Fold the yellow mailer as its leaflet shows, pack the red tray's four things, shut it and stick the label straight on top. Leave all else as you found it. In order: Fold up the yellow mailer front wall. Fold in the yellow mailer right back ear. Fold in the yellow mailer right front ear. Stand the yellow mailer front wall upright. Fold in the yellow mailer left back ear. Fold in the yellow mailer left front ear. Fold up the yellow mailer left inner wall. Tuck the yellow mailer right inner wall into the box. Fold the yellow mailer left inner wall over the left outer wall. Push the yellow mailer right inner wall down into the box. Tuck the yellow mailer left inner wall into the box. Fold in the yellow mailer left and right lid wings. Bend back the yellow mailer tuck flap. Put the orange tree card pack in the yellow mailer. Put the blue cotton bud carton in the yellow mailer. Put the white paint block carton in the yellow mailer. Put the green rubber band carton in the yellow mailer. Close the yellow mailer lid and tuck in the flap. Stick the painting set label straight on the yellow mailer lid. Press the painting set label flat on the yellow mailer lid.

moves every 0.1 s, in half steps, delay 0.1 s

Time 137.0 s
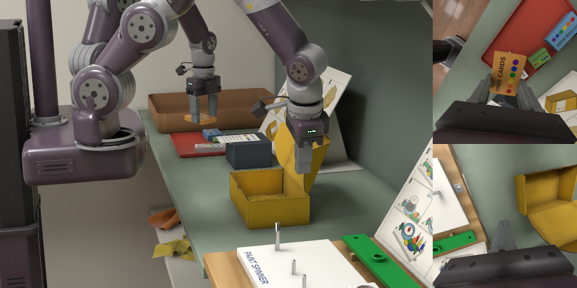C516 R540611596502596527482474595000e491506590 L490624766500600501572499569054e457515732

L550498360497420497500
L550498360497420497500
L547500360497422497500
L545502359497430497500
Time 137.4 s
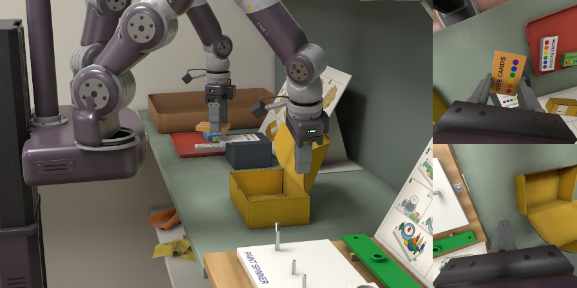C516 R540611596502596527482474595000e491506591 L500624737500600501524499597054e463511717

L545504359497444497500
L542510359498466499500
L538516358
L535518356
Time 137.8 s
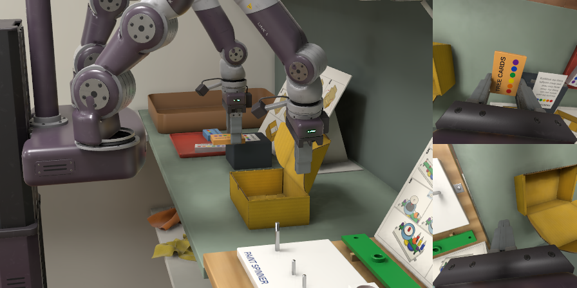C516 R540611596502596527482474595000e491506591 L509625708499600502484498599054e469512701

L532516356
L531514358
L535512359
L549508364497500497500
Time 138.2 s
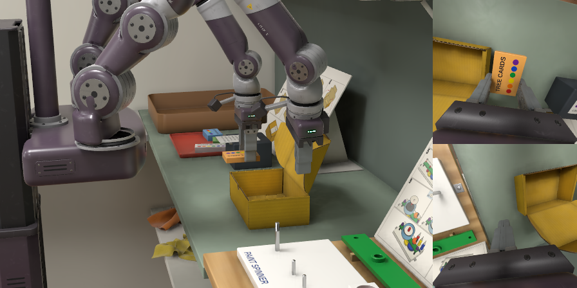C516 R540611596502596527482474595000e491506591 L516629679499600502483498598054e474517685

L556506378
L539502421
L514500470
hold
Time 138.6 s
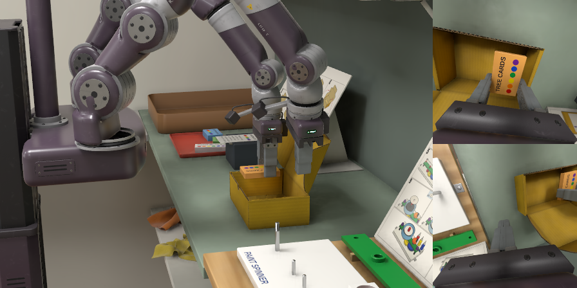C516 R540611596502596527482474595000e491506591 L526631655499600501483498598054e480524672

hold
hold
hold
hold
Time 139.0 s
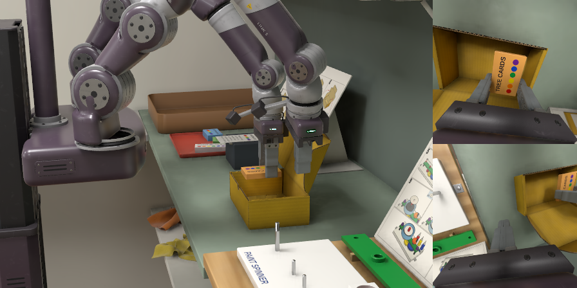C516 R540611596502596527482474595000e491506591 L526630655500600500483500598054e480524672

L497500503
hold
L497498503
hold
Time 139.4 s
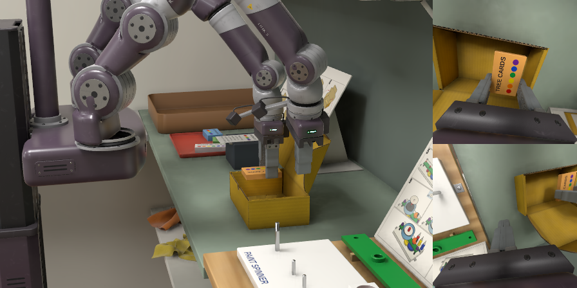C516 R540611596502596527482474595000e491506591 L526631655500600500483500599054e480525672

hold
L503530503
L506562502
L505580504
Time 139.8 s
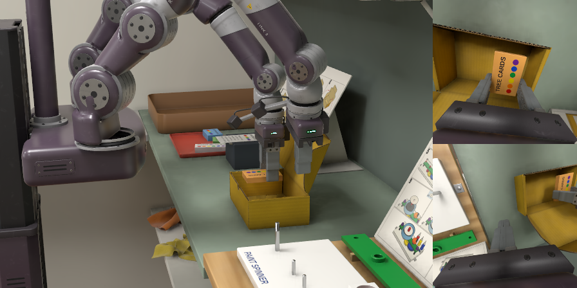C516 R540611596502596527482474595000e491506591 L527635655499600501483499599054e481526672

L500576503498500499500
L496552502
L496528502498500499515
L499510502
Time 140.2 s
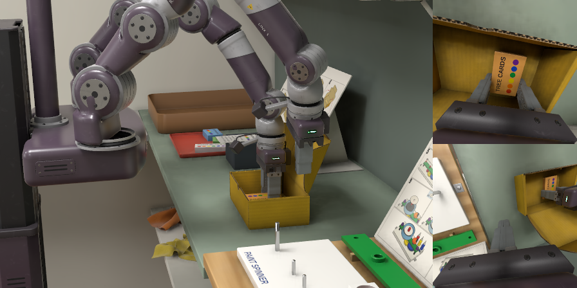C516 R540611596502596527482474595000e491506591 L527648655499600500483500598054e486537671

hold
hold
hold
hold
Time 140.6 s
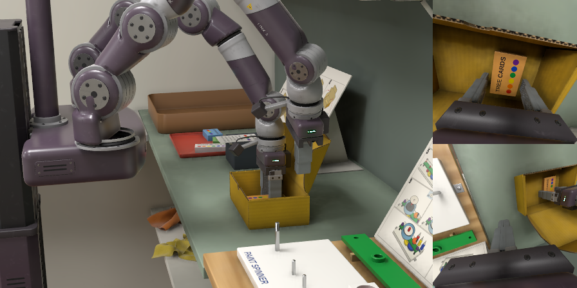C516 R540611596502596527482474595000e491506591 L528649655499600500483500598069e487538671

L496488502
L494446501
L493404502
L492402506
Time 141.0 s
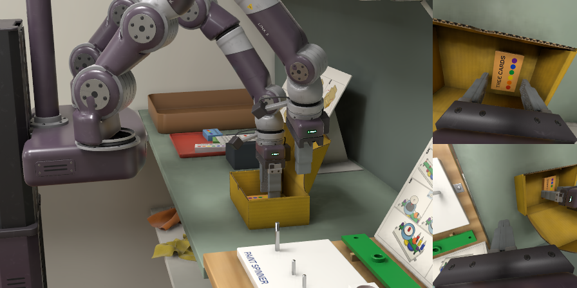C516 R540611596502596527482474595000e491506591 L527642655500600500483500598069e485535671

L486428520
L472456560
L456474601
L445482625
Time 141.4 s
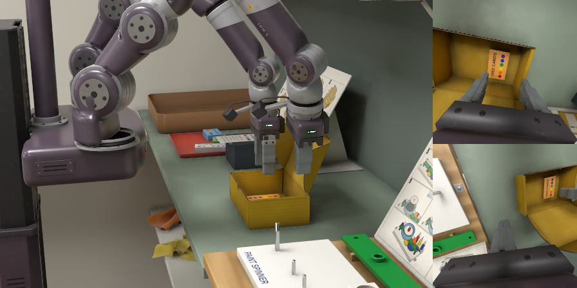C516 R540611596502596527482474595000e491506591 L523629663500600500483501599069e478522676

L445482628
L454484630
L464486633
L470490635503498503500
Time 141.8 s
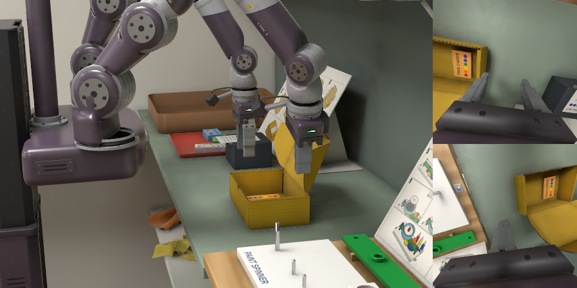C516 R540611596502596527482474595000e491506590 L514626689501600499483501599069e472514690

L473490635504492501500
L475494629506474499500
L477496623507452498500
L480498620509430495500
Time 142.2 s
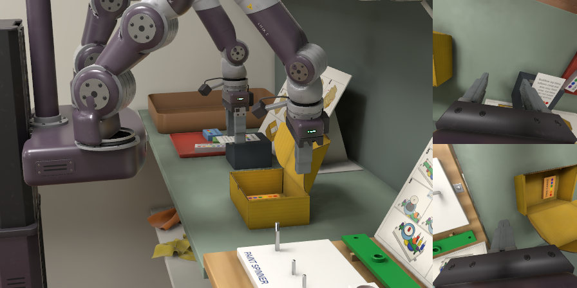C516 R540611596502596527482474595000e491506590 L509625716501600500471500596069e468512704

L479498617511416493500
L479498614512410494500
L479500614512408494500
L479500614513406493500
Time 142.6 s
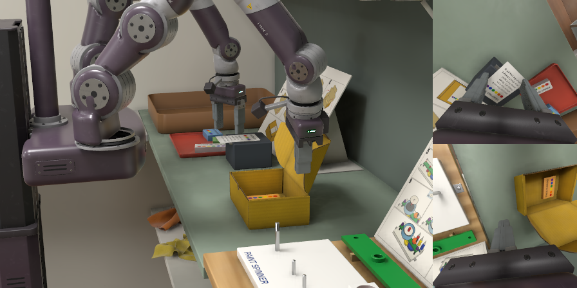C516 R540611596502596527482474595000e491506590 L505624740502600507422497563069e465513715

L479500614513408493497
L481500616511414493500
L481500619511424493500
L479504624508448496500
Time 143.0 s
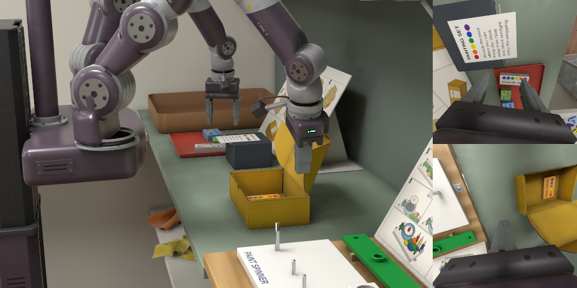C516 R540611596502596527482474595000e491506590 L501625764499599514400499504066e464516725

L476508630507474498500
L474512633
L474512633503498500500
L475516632
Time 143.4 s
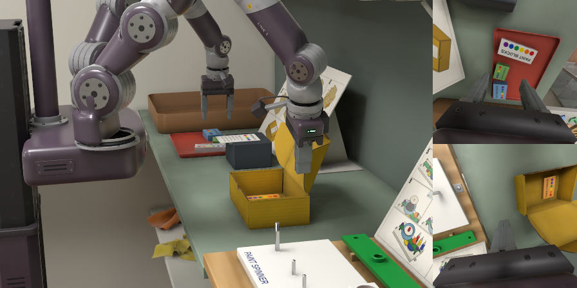C516 R540611597502596527482474595000e491506590 L497627791498599516401500486066e463525739

L477526623
L481552596
L487570567
L492552532
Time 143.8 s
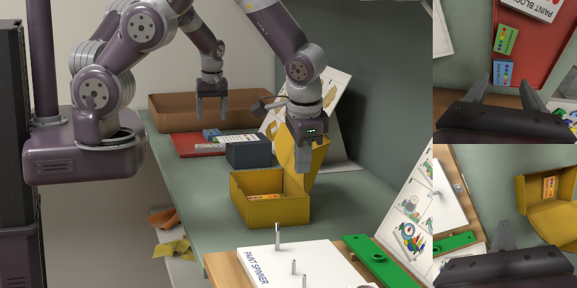C516 R540611597502596527482474595000e491506591 L493635813498599516401500486066e461540754

L497518510
hold
hold
hold
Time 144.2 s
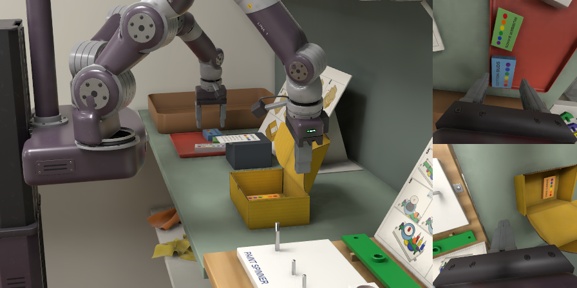C516 R540611597502596527482474595000e491506591 L493640816498599517401500486066e461547757

hold
L507520498500488500500
L514538496500480500497
L511534496500484500500
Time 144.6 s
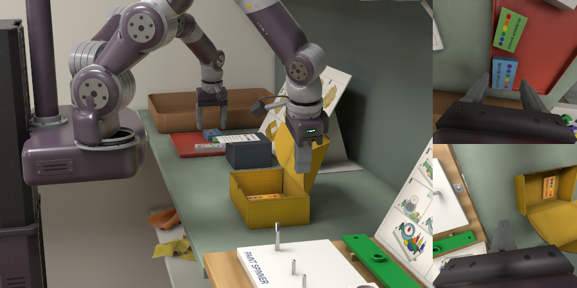C516 R540611597502596527482474595000e491506591 L494643816497599516402500481066e462548757

L506514499501494498460
L500502500501500498460
L498500499501500498490
L498500499500500500490
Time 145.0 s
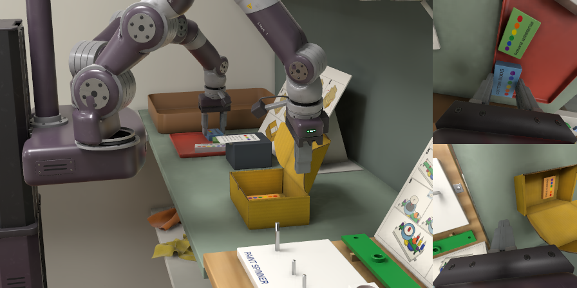C516 R540611597502596527482474595000e491506591 L495646816496599517403500477048e464553757

L498492496500500500490
L500454487
L503412471
L506402433
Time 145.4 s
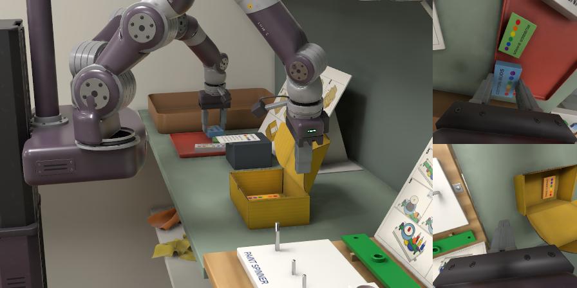C516 R540611597502596527482474595000e491506591 L495640815496598517403501477048e464550756

L509418394499502502500
L514434372499508502500
L516446363499520502500
L516466361497546500500
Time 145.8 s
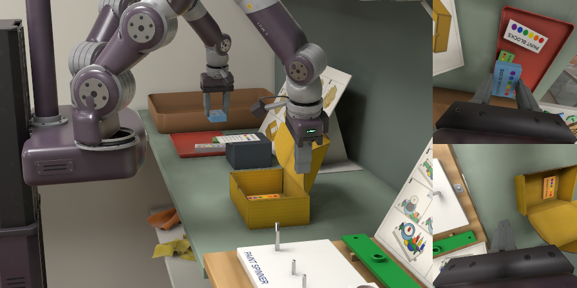C516 R540611596502596527482474595000e491506590 L498625793497598518402501480048e463528744

L517484356496572502500
L517494356496588502500
L516496353496594502500
L518498352497594500500
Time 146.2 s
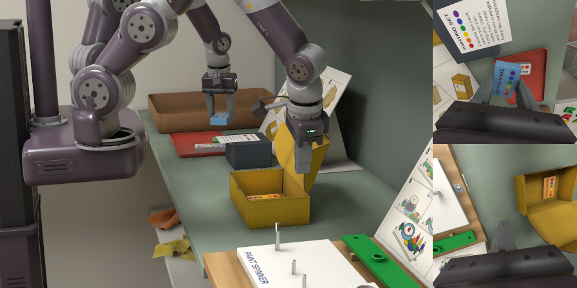C516 R540611597502596527482474595000e491506591 L501622764506598518405500532048e461515727

L518498352497596500500
L518498355496596502500
L518500355496594502500
L519502356497582500500
